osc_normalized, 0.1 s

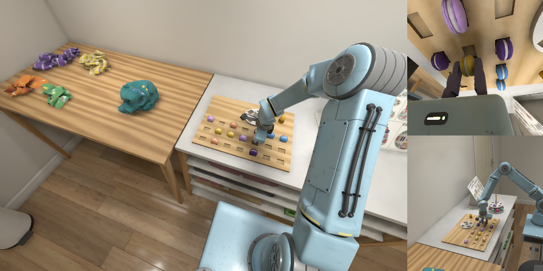R 523 127 51, 0 0 -100, 100 0 0, 24. Base. Camera 8 210 712, 54 20 -82, 34 -94 0

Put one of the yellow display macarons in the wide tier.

[-0.021, -0.120, 0.073, 0.025, 0.003, -0.044, 0.50, 0.000, 0.000, 0.000]
